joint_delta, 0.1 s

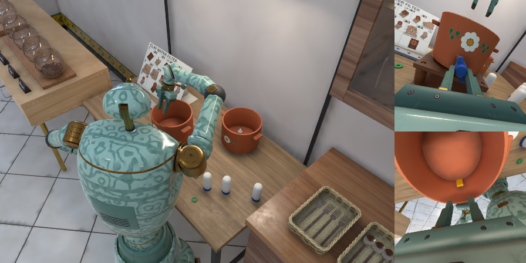R joints 116 7 -105 75 -80 95 68, 474 39 305, -28 20 -94, -57 -82 0, 36. L joints 38 54 -96 123 -65 -63 -37, 384 101 145, 83 -56 1, -56 -81 17, 27. Torso joints 275. Base. Camera -667 -493 1429, 66 20 -72, 28 -96 -1

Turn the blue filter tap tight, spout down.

R501500500501500500500500 L531500465503516481227494 B500500500
